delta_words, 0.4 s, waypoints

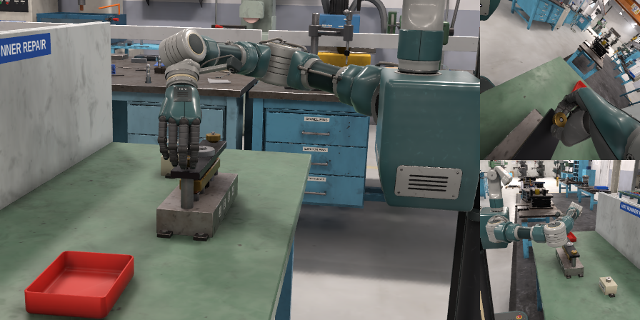R -87 305 1226, 1 100 0, 6 0 -100, 22, tips 16 29 124, 21 65 125, 3 67 125, -12 61 122, -28 63 109. Base. Camera 450, 1 24 97, 100 -2 0

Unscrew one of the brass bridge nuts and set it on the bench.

R left 3 up 1 tipnear 1 ccw 54 close 15t496517495i499489497m501491497r500500500 B500500500
